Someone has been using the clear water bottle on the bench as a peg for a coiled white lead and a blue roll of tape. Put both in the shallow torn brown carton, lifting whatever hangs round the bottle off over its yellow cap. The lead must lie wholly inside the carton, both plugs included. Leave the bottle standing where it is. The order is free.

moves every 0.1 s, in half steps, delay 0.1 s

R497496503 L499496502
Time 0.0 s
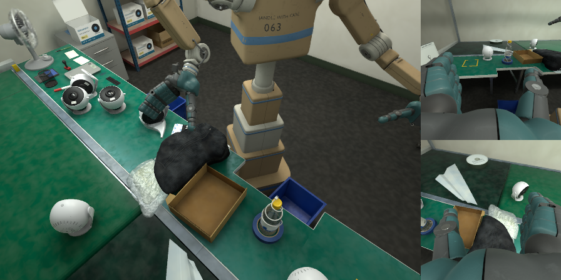C548 R459647411460550423411498545156t500404681i543593684m514593684r486593684l457593684e449540467 L690673410428507431431499572157t500597680i543407683m514407683r486407683l457407683e690642519

R496494502498502499500t500506500i500494500m500494500r500494500l500494500
R493492499495504496500t500511500i500489500m500489500r500489500l500489500
R491492498497504495500t500511500i500489500m500489500r500489500l500489500 L499496504
Rt500510499i500489500m500489500r500489500l500489500 L499496504
Rt500509499i500489500m500489500r500489500l500489500
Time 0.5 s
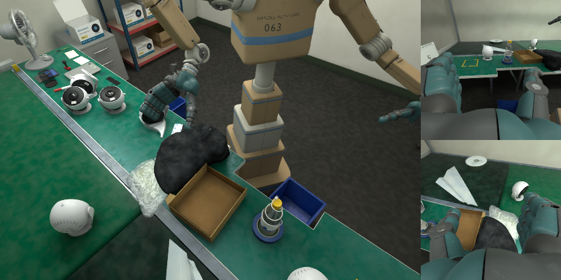C548 R458647410460549423412502547142t500414681i543582684m514582684r486582684l457582684e448541469 L690673410428507431431499572157t500597680i543407683m514407683r486407683l457407683e690642519

Rt500510499i500489499m500489499r500489499l500489499
Rt500510499i500490499m500490499r500490499l500490499
Rt500510500i500489500m500489500r500489500l500489500
Rt500511500i500488500m500488500r500488500l500488500
Rt500511500i500488500m500488500r500488500l500488500
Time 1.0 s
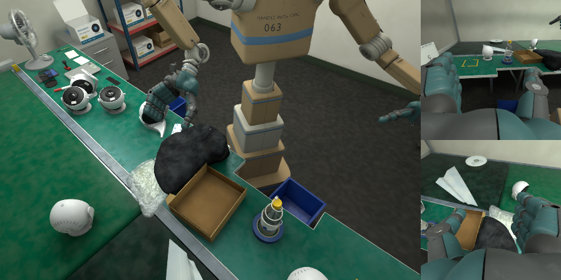C548 R458647410460549423412501547112t500427681i543565684m514565684r486565684l457565684e447541469 L690673410428507431431499572157t500597680i543407683m514407683r486407683l457407683e690642519

R495494503497504497500t500511500i500488500m500488500r500488500l500488500
R490490499494506495500t500511500i500488500m500488500r500488500l500488500
R487488494494508492500t500511500i500488500m500488500r500488500l500488500
R481486494491512489500t500511500i500488500m500488500r500488500l500488500
R475484492486516486500t500511500i500488500m500488500r500488500l500488500
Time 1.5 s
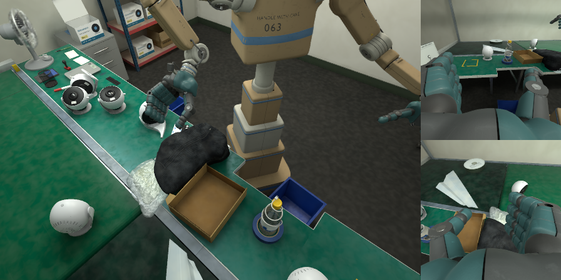C548 R456646409458548423415508551080t500442681i543547684m514547684r486547684l457547684e446542471 L690673410428507431431499572157t500597680i543407683m514407683r486407683l457407683e690642519

R473482488483520480500t500511500i500488500m500488500r500488500l500488500
R469480487482522477500t500512500i500488500m500488500r500488500l500488500
R465480489479526475500t500512500i500488500m500488500r500488500l500488500
R459482489476528472500t500512500i500495500m500495500r500495500l500495500
R461482488475530468500t500512500i500496500m500496500r500496500l500496500
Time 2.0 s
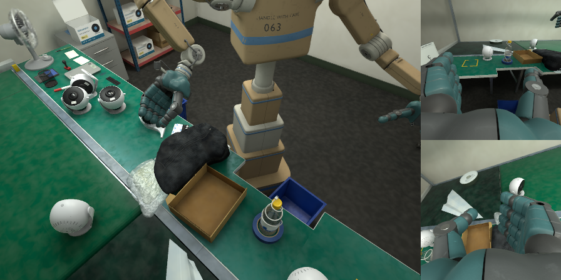C548 R448642405451545425432534565048t500456681i543530684m514530684r486530684l457530684e439545478 L690673411428507431431499572157t500597680i543407683m514407683r486407683l457407683e690642519

R461484488473532464500t500513500i500498500m500498500r500498500l500498500
R460490492471534460500t500506498i500495499m500495499r500495499l500495499
R460494492469536456500t500503500i500499500m500499500r500499500l500499500
R462500492469538453500t500503499i500499500m500499500r500499500l500499500e469560539
R468506491469538453500t500510498i500497499m500497499r500497499l500497499e469574542
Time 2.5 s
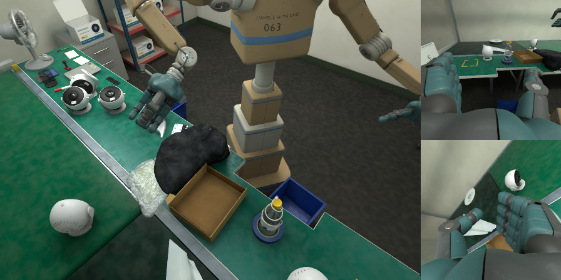C548 R438641400444545431475571566034t500467680i543526683m514526683r486526683l457526683e430556489 L690673411428507431431499572157t500597680i543407683m514407683r486407683l457407683e690642519

R475514492467538449500t500502500i500501500m500501500r500501500l500501500e473584538
R484524491467538446500t500503500i500499500m500499500r500499500l500499500e477594536
R491530489470540443500t500499501i500502501m500502501r500502501l500502501e485604530
R502538486471540441500
R515542482471538439500i500501500m500501500r500501500l500501500
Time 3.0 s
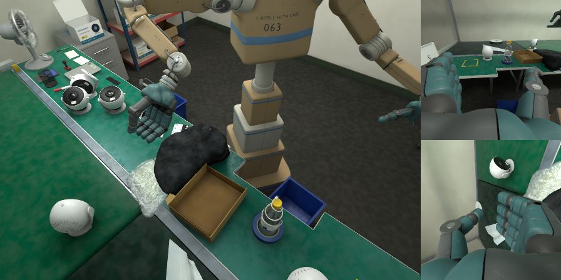C548 R433649396445556438539583540030t500471680i543526684m514526684r486526684l457526684e424578498 L690673411428507431431499572157t500597680i543407683m514407683r486407683l457407683e690642519

R529548478472538437500
R543550474475538437500
R557550467476536435500
R570548460476532435500
R581544456479530435500
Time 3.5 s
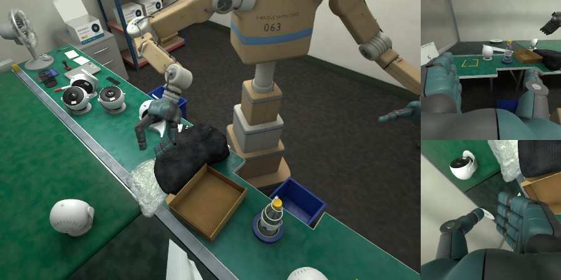C548 R445665388462571440589546497031t500470680i543526683m514526683r486526683l457526683e428609499 L690673410428507431431499572157t500597680i543407683m514407683r486407683l457407683e690642518

R591538454483528436500
R601532452485528437500
R608526453486526439500
R615520453491522440500
R618514456494520442500
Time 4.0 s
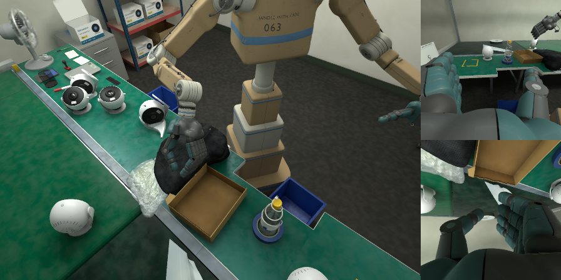C548 R474676374490577437594486468031t500470680i543527683m514527683r486527683l457527683e443634491 L690673410428507431431499572157t500597680i543407683m514407683r486407683l457407683e690642519

R620506460495518444500
R619500464497514448500
R616494468499512452500
R613490472502512454500
R607486475502510457500
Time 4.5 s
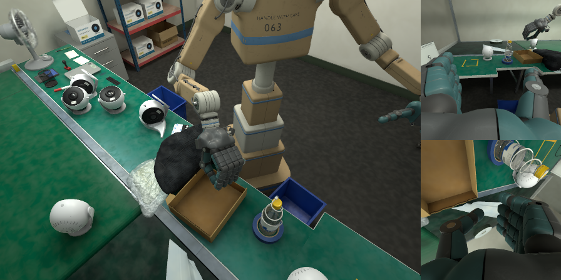C548 R508677362518574435569443455031t500470680i543527683m514527683r486527683l457527683e464649481 L690674410428507431431499572157t500597680i543407683m514407683r486407683l457407683e690642519

R599484479501506462500
R588484485503504466500
R577482489503504471500
R565482492504504477500
R552484494504502480500
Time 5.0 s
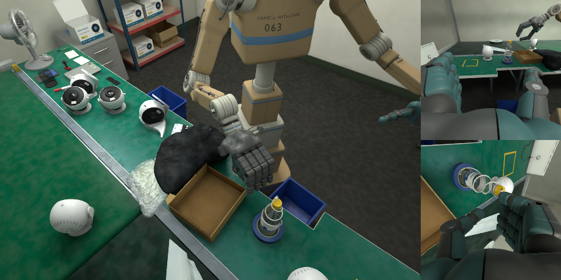C548 R535673357536567435544427449031t500470680i543527683m514527683r486527683l457527683e480655474 L690674411428507431431499572157t500597680i543407683m514407683r486407683l457407683e690643519

R539486497503500484500
R526490501501500490500
R513492500500500494500
hold
hold
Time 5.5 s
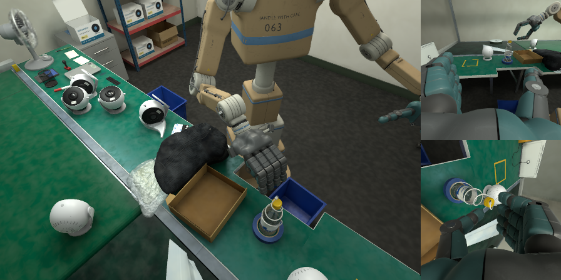C548 R543671356542564436536423447031t500470680i543527683m514527683r486527683l457527683e487656471 L690674411428507431431499572157t500597680i543407683m514407683r486407683l457407683e690643519

hold
hold
hold
R495496503
R493496505
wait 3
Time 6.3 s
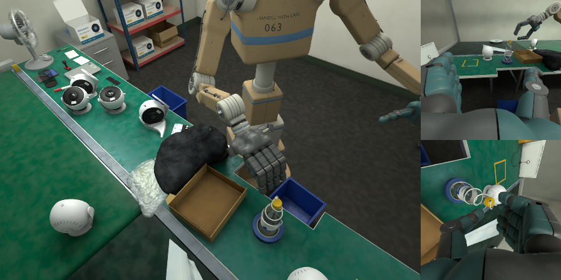C548 R543671356543564436536423447031t500470680i543527683m514527683r486527683l457527683e486656472 L690674411428507431431499572157t500597680i543407683m514407683r486407683l457407683e690643519

R500502497
R502508494
R503516490
R507522485
R509524484500502500500
R507524482
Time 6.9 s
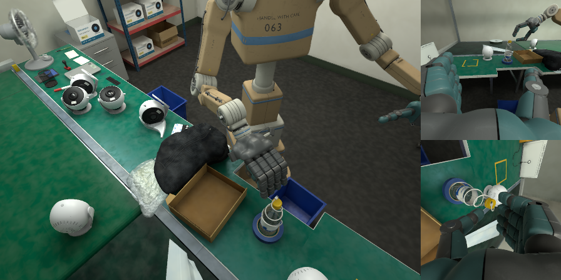C548 R544675354543564436536423447031t500470680i543527683m514527683r486527683l457527683e489656471 L690674411428507431431499572157t500597680i543407683m514407683r486407683l457407683e690643519

R506520484
R506514487
R506510490
R505510491
R504506493
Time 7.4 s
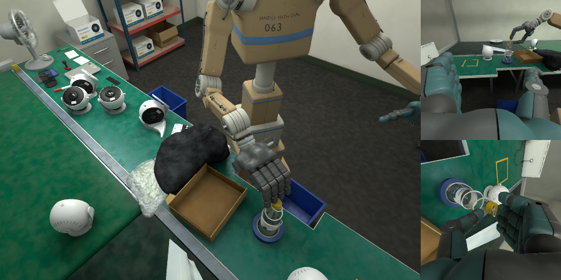C548 R547681349542564436536424446031t500470680i543527683m514527683r486527683l457527683e494657468 L690674411428507431431499572157t500597680i543407683m514407683r486407683l457407683e690643519

R501502496t500503500i500497500m500497500r500497500l500497500
Rt500505500i500495500m500495500r500495500l500495500
R496494505t500505500
R495492506t500505500i500495500m500495500r500495500l500495500
R493492505t500505500i500495500m500495500r500495500l500495500
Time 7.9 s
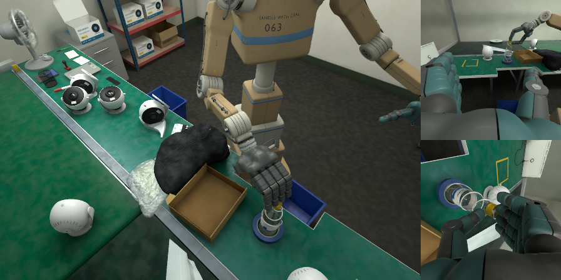C548 R548682348542564436536423446024t500473680i543523683m514523683r486523683l457523683e495656468 L690674411428507431431499572157t500597680i543407683m514407683r486407683l457407683e690643519

R496492505t500505500i500495500m500495500r500495500l500495500
R496492505t500505500i500495500m500495500r500495500l500495500
R496492505t500505500i500495500m500495500r500495500l500495500
R495494506t500505500i500495500m500495500r500495500l500495500
R495494506t500505500i500495500m500495500r500495500l500495500
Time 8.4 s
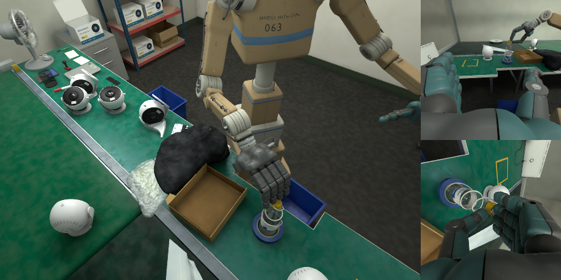C548 R547680349542564436536423446010t500479680i543516683m514516683r486516683l457516683e494656468 L690674411428507431431499572157t500597680i543407683m514407683r486407683l457407683e690643519

R496492505t500505500i500495500m500500501r500495500l500495500
R496492505t500505500i500495500m500501500r500495500l500495500
R496494505t500505500i500496500r500496500l500496500
R496496505t500505500
Rt500502499i500499499m500499499r500499499l500499499
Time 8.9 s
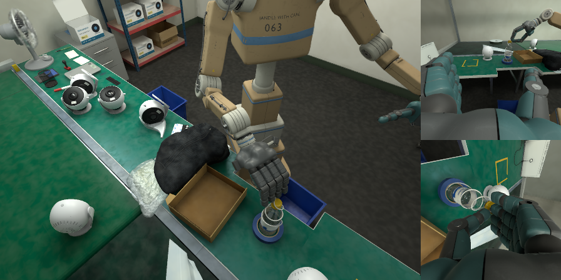C548 R547679349542564436536423446000t500485680i543510684m514510684r486510684l457510684e493656469 L690674411428507431431499572157t500597680i543407683m514407683r486407683l457407683e690643519

Rt500503498i500498499m500498499r500498499l500498499
hold
Rt500503499i500498500m500498500r500498500l500498500
hold
R496496502
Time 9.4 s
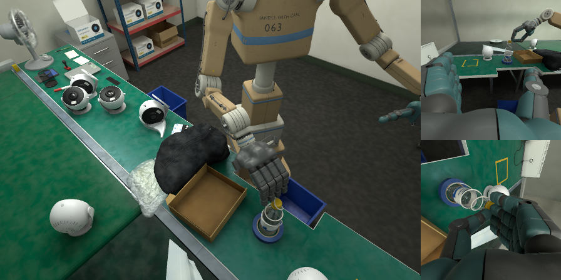C548 R547679350542564436536423446000t500488679i543509683m514509683r486509683l457509683e493656469 L690674411428507431431499572157t500597680i543407683m514407683r486407683l457407683e690643519

R496490502
R499480502i500498499m500498499r500498499l500498499
R499464502496502499500
R497452503
R497444503494502500500t500503499
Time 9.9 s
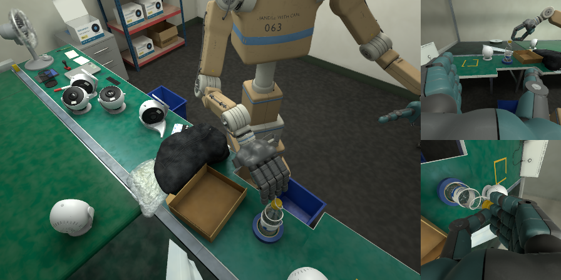C548 R547675349542563435535423447000t500488680i543508683m514508683r486508683l457508683e492656468 L690674410428507431431499572157t500597680i543407683m514407683r486407683l457407683e690643519

R502436501493504499500
R503424503493504499500
R504412501490504499500
R504406501490504499500
R504404501490504499500
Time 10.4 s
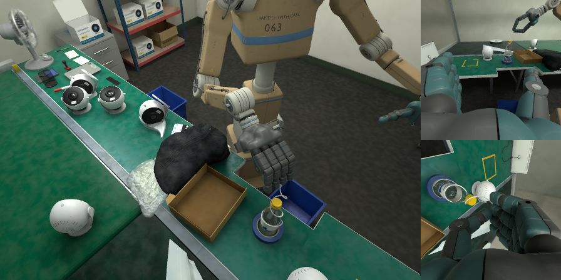C548 R548656349539559429533419451000t500488680i543508683m514508683r486508683l457508683e491654465 L690674411428507431431499572157t500597680i543407683m514407683r486407683l457407683e690643519

R504400501490504499500
R504402501490504499500t500503499
R504402501488504498500t500504498m500498499
R504402501488504498500i500498499r500498499l500498499
R504402501488504498500t500505498
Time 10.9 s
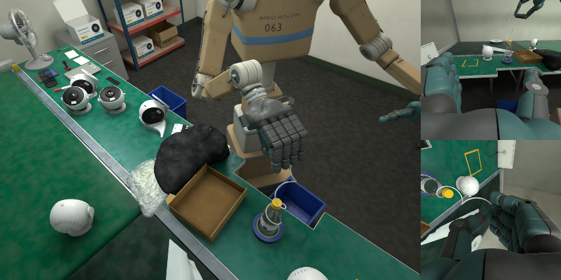C548 R549630349537551423531415458000t500489680i543508683m514508683r486508683l457508683e491647456 L690674410428507431431499572157t500597680i543407683m514407683r486407683l457407683e690643519

R504402501488506498500
R503402503487506500500
R500400503487504500500
R499396504488504498500
R497394503488506498500
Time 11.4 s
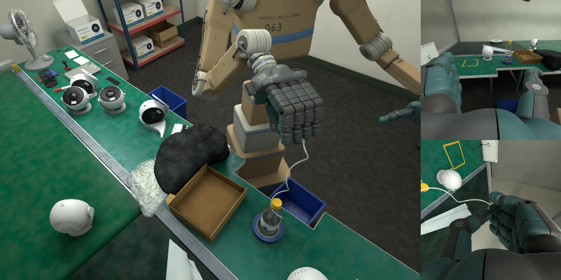C548 R551603349534542416529410466000t500489679i543508683m514508683r486508683l457508683e493637445 L690674410428507431431499572157t500597680i543407683m514407683r486407683l457407683e690643519

R497392503487506497500
R496390505487504497500
R496390505487504497500
R496392505487506497500
R496392505488506498500
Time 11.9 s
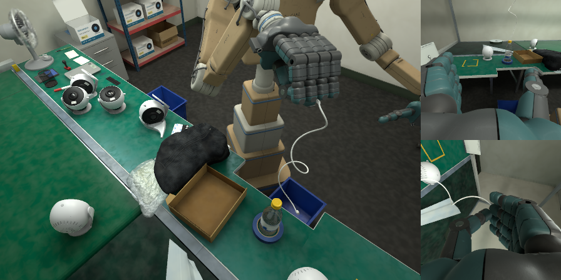C548 R551574349531532410525406475000t500489679i543508683m514508683r486508683l457508683e494622434 L690674411428507431431499572157t500597680i543407683m514407683r486407683l457407683e690643519

R496390505488504498500
R495394506488504498500
R488404511491506498500
R470430520493508499500
R450460528496510502500
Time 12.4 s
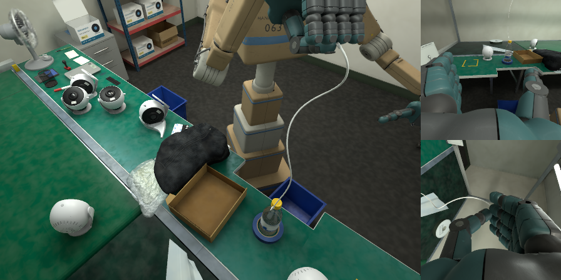C548 R550545350526523406522404483000t500489679i543508683m514508683r486508683l457508683e498603425 L690674410428507431431499572157t500597680i543407683m514407683r486407683l457407683e690643519

R431488538499512502500m500497500
R419506547500514503500
R415516548502516504500
R416518547503518505500m500497499
R421524544506518505500
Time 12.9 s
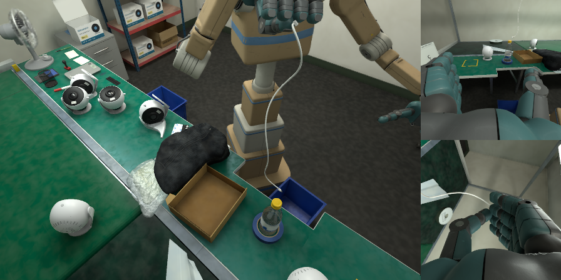C548 R532542360514522403523404482000t500489679i543507683m514507683r486507683l457507683e481598429 L690673411428507431431499572157t500597680i543407683m514407683r486407683l457407683e690643519

R427532543508516506500
R428542542509518505500
R427548540509518505500
R428552539510518506500
R430552540512520508500
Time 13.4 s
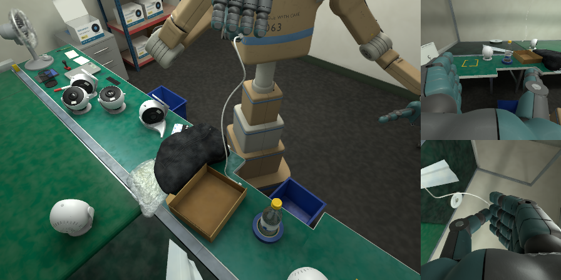C548 R512553371497528404524407472000t500489679i543507683m514507683r486507683l457507683e458594441 L690674410428507431431499573157t500597680i543407683m514407683r486407683l457407683e690642519

R434550538512520508500
R439546535512518505500
R453534528510514503500
R468520520506510502500
R483508511
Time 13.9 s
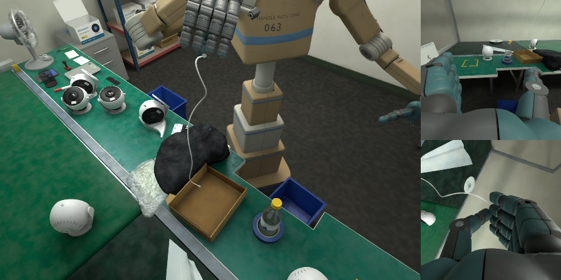C548 R496566380479536409523411460000t500489679i543507683m514507683r486507683l457507683e442587456 L690673411428507431431499572157t500597680i543407683m514407683r486407683l457407683e690642519

hold
hold
hold
hold
hold
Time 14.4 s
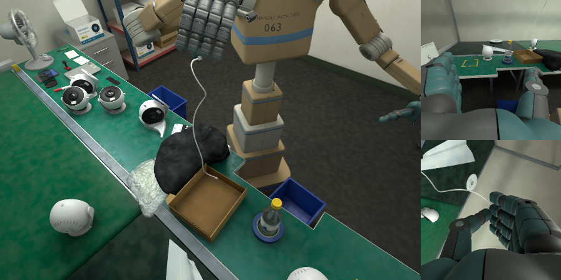C548 R494568381477537410523412458000t500489679i543507683m514507683r486507683l457507683e440586458 L690673410428507431431499572157t500597680i543407683m514407683r486407683l457407683e690642519

R495496506
hold
hold
hold
hold
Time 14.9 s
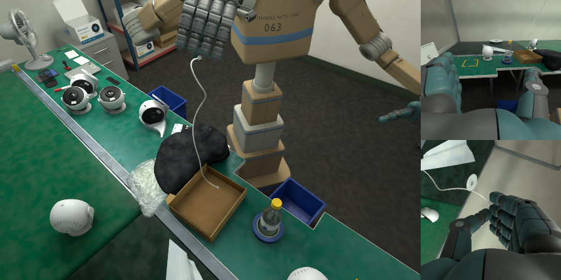C548 R494568381477537410523412458000t500489679i543507683m514507683r486507683l457507683e440585459 L690673411428507431431499572157t500597680i543407683m514407683r486407683l457407683e690642519

hold
hold
hold
hold
hold
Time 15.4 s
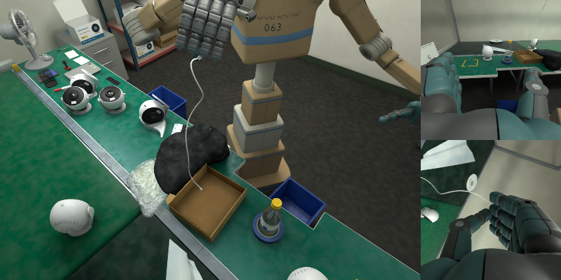C548 R494568381477537410523412458000t500489679i543507683m514507683r486507683l457507683e440585459 L690673410428507431431499572157t500597680i543407683m514407683r486407683l457407683e690642519

hold
hold
hold
hold
hold
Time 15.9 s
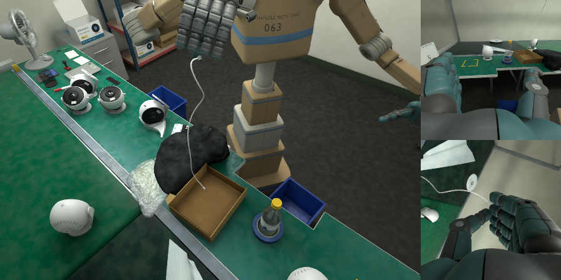C548 R494568381477537410523412458000t500489679i543507683m514507683r486507683l457507683e440585459 L690673411428507431431499572157t500597680i543407683m514407683r486407683l457407683e690642519

hold
hold
hold
hold
hold
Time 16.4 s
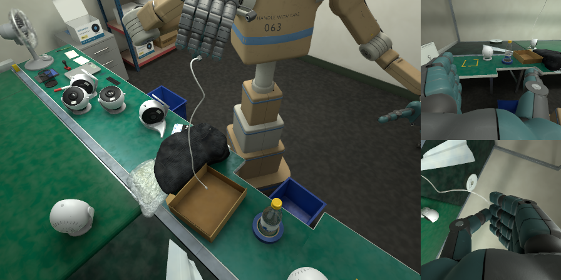C548 R494568381477537410523412458000t500489679i543507683m514507683r486507683l457507683e440585459 L690673411428507431431499572157t500597680i543407683m514407683r486407683l457407683e690642519

R496498505 L497498503
R496508505e510528488 L497508503e499510489
R496526505e510546488 L499524502e499528489
R496540505e509556489 L499538502e499540489
R496542505e508558491 L499542502e498542487
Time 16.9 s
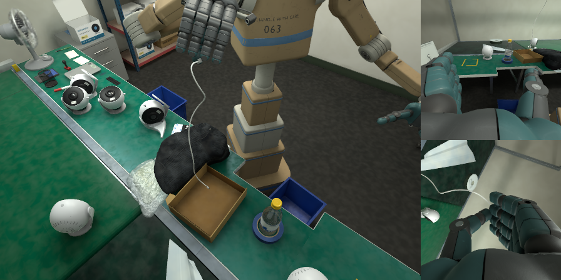C548 R494571382477537410523412458000t500489679i543507683m514507683r486507683l457507683e440588458 L690677411428507431431499572157t500597680i543407683m514407683r486407683l457407683e690646519

R496538505500500500500e508554491 L499538504e499540489
R496528505e509546489 L499526504e499532492
Re509530489 L499510504e499516492
hold
hold
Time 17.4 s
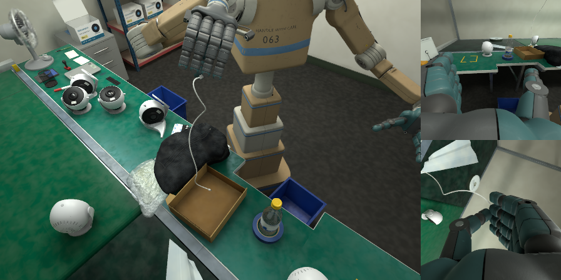C548 R494580381477537410523412458000t500489679i543507683m514507683r486507683l457507683e440597458 L690686411428507431431499572157t500597680i543407683m514407683r486407683l457407683e690655519

Rt500503499m500496499 L499496502
hold
hold
hold
R495512503501502496500
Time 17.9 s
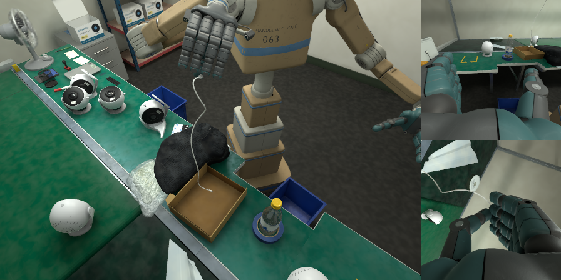C548 R494580381477537410523412458000t500489679i543507683m514507683r486507683l457507683e440597458 L690686410428507431431499572157t500597680i543407683m514407683r486407683l457407683e690655519

R496528502502504488500
R497550500504508480500
R496570499506510471500
R494582498507512467500
R494584498506514465500
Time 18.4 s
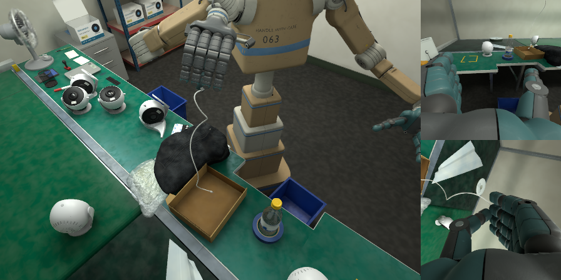C548 R494591381478543413507411454000t500489679i543507683m514507683r486507683l457507683e440603460 L690686410428507431431499572157t500597680i543407683m514407683r486407683l457407683e690655519

R496586499506514465500
R496586499506512465500
R496584499504512467500
R496584499504514467500
R497586497506514465500
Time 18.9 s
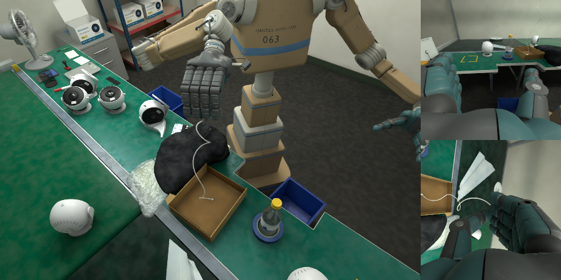C548 R493616379483554418473417451000t500489679i543507683m514507683r486507683l457507683e438616467 L690686411428507431431499572157t500597680i543407683m514407683r486407683l457407683e690655519

R497586497504512467500
R497586497504512467500
R496586499504512467500
R494586498504512467500
R497586497506512465500
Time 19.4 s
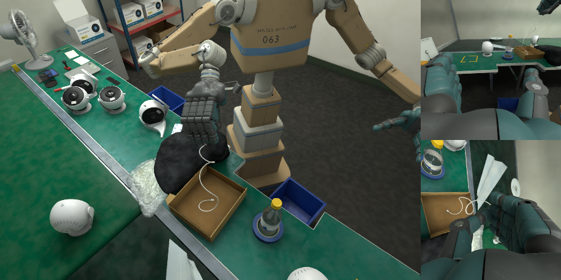C548 R493641378491562422442433454000t500489679i543507683m514507683r486507683l457507683e438631477 L690686411428507431431499572157t500597680i543407683m514407683r486407683l457407683e690655519

R497586497507512467500
R495584496507512470500
R495586496506512468500
R497586497506512468500
R497586497507512470500
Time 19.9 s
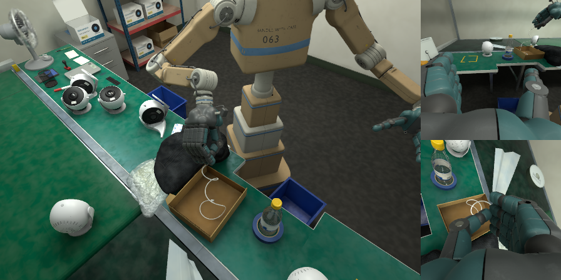C548 R492667376502568427419458459000t500489679i543507683m514507683r486507683l457507683e442644488 L690686410428507431431499572157t500597680i543407683m514407683r486407683l457407683e690655519

R497584497508512472500
R498582496508510475500
R498580496507510477500
R497570495506508481500
R498560496504506485500
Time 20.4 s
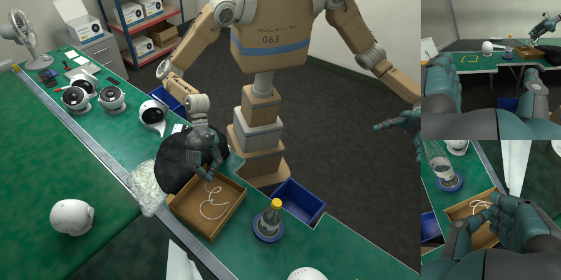C548 R492691375512571431407483467000t500489679i543507683m514507683r486507683l457507683e449655495 L690686411428507431431499572157t500597680i543407683m514407683r486407683l457407683e690655519

R498552496505506488500
R497548495503506490500
R497546495502506491500
R498546496502506494500
R498546496502506494500
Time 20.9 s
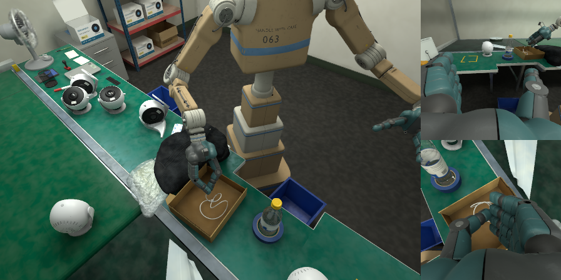C548 R492707373516573433404496472000t500489679i543507683m514507683r486507683l457507683e456662497 L690686411428507431431499572157t500597680i543407683m514407683r486407683l457407683e690655519

R498546496502504494500
R498546496503504497500
R498542496503506497500
R497532497
R497516500501502498500t500502499m500497499
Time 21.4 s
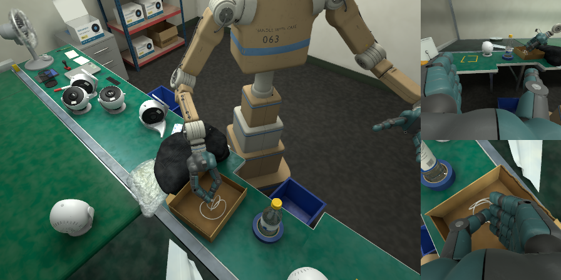C548 R492721371516574434403501477000t500489679i543507683m514507683r486507683l457507683e463667496 L690686411428507431431499572157t500597680i543407683m514407683r486407683l457407683e690655519

R499506502t500501500i500499500m500499500r500499500l500499500
Rt500499500i500501500m500501500r500501500l500501500
Rt500499500i500502500m500502500r500502500l500502500
Rt500498500i500502500m500502500r500502500l500502500
Rt500497500i500503500m500503500r500503500l500503500
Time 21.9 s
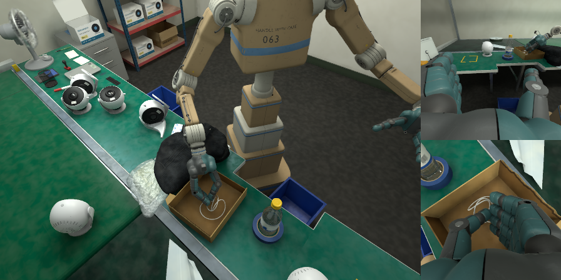C548 R492724371516574435403502477000t500488680i543508683m514508683r486508683l457508683e464667495 L690686411428507431431499572157t500597680i543407683m514407683r486407683l457407683e690655519

Rt500494500i500506500m500507500r500506500l500506500
Rt500489500i500511500m500511500r500511500l500511500
hold
hold
hold
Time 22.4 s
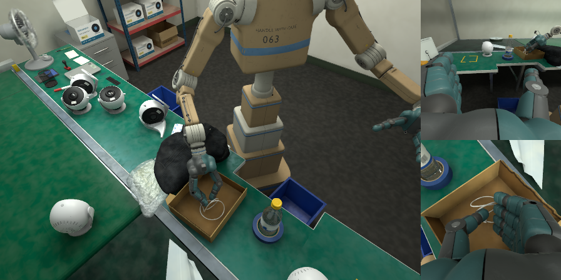C548 R492724371516574435403502478012t500480680i543518683m514518683r486518683l457518683e464667495 L690686411428507431431499572157t500597680i543407683m514407683r486407683l457407683e690655519

Rt500498501
Ri500501501m500501501r500501501l500501501
hold
hold
hold
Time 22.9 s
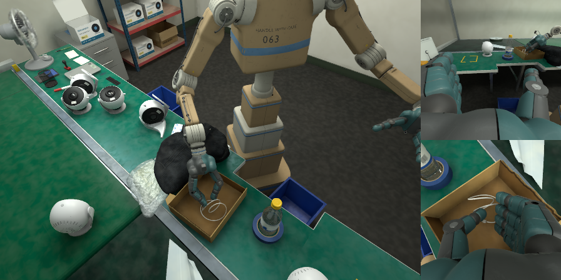C548 R492724371516574435403502478019t500476680i543521684m514521684r486521684l457521684e464667495 L690686411428507431431499572157t500597680i543407683m514407683r486407683l457407683e690655519

hold
hold
R500496500
R501496498
hold
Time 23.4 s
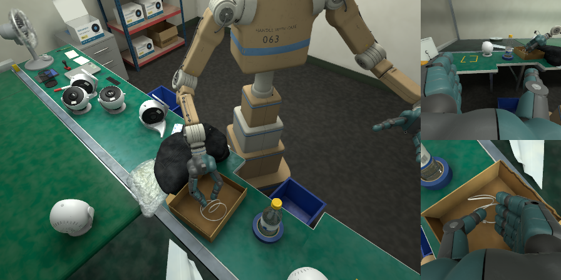C548 R492724371516574435403501478020t500476681i543521684m514521684r486521684l457521684e464667495 L690686411428507431431499572157t500597680i543407683m514407683r486407683l457407683e690655519

hold
hold
R498488506t500499500i500501500m500501500r500501500l500501500
R498476509t500493500i500507500m500507500r500507500l500507500
R497458513t500487500i500512500m500512500r500512500l500512500
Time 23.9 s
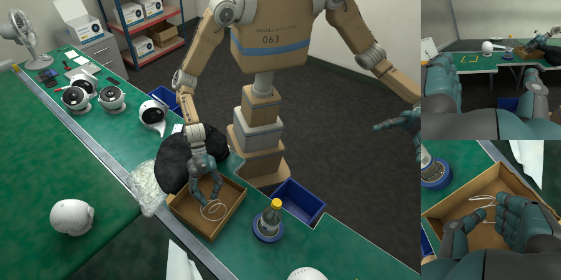C548 R492722371516574435403502478021t500476681i543522684m514522684r486522684l457522684e464667495 L690686410428507431431499572157t500597680i543407683m514407683r486407683l457407683e690655519

R496442517497500500500t500483500i500516500m500516500r500516500l500516500
R495436522t500481499i500518499m500518499r500518499l500518499
R498436521499500502500t500480499i500518499m500518499r500518499l500518499
R506442515497500503500t500479500i500519500m500519500r500519500l500519500
R519456508495498503500t500479500i500519500m500519500r500519500l500519500
